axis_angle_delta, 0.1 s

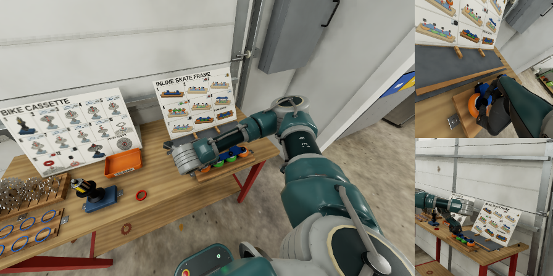R 420 -144 47, 1 0 -100, 56 -83 1, 7, tips 17 32 106, 18 62 108, 6 45 62, -10 43 56, -22 42 51. Base. Head -23 48. Camera 124 -34 571, 62 -26 -74, -39 -92 0

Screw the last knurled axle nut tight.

position: 0.3 0.0 -0.1; rotation: -0.01 0.03 1.00 22.0; gripper: 0.8; thumb: 0.0 -0.1 0.0; index: 0.0 0.1 0.0; middle: 0.0 0.0 0.0; ring: 0.0 0.0 0.1; little: 0.1 -0.1 0.1
base: 0.0 0.0 0.0
head: 0.1 0.0
